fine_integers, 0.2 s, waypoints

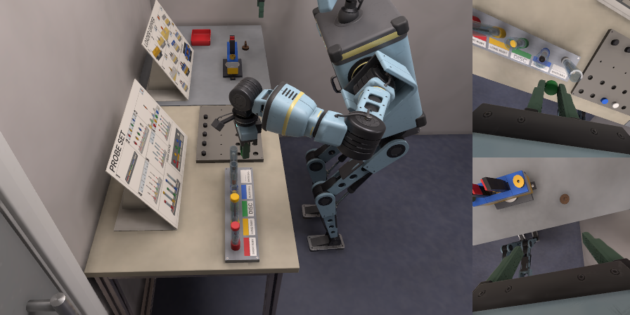R 380 -441 218, 0 0 -100, 0 -100 0, 110. L 478 423 153, 0 0 -100, 18 -98 0, 24. Base. Camera 516 1237 935, -1 -71 -70, -100 2 0
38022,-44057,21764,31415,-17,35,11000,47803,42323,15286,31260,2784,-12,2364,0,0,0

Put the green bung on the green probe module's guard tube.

38026,-44057,21764,31414,-14,29,11000,49279,47010,16867,31212,3590,-22,0,4,8,1
